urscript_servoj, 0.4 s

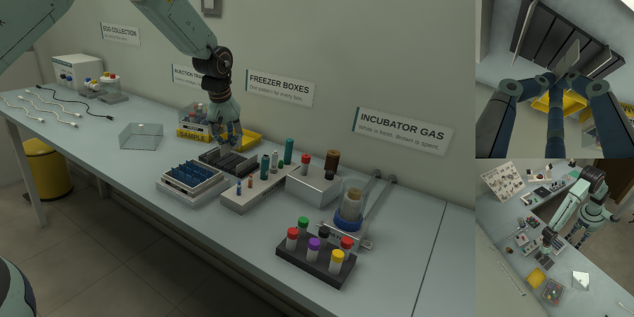R joints -1 37 86 0 30 -92, 624 13 83, 31 1 -95, -4 100 0, 0, tips 0 -7 146, 5 4 145, -4 4 145. Torso joints 247. Base. Camera -2 -529 469, 68 56 -47, 65 -76 4
servoj([-0.0170, 0.6414, 1.4947, 0.0080, 0.5314, -1.5996])
rq_move(255)
set_thumb([0.000, -0.007, 0.146])
set_index([0.005, 0.004, 0.145])
set_middle([-0.004, 0.004, 0.145])
set_torso([0.247])
set_base([0.000, 0.000, 0.0000])

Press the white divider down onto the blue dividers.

servoj([-0.0344, 0.4173, 1.8137, -0.0041, 0.4211, -1.5731])
rq_move(174)
set_thumb([0.000, 0.025, 0.121])
set_index([-0.029, -0.016, 0.109])
set_middle([0.030, -0.017, 0.108])
set_base([0.000, 0.000, -0.0001])
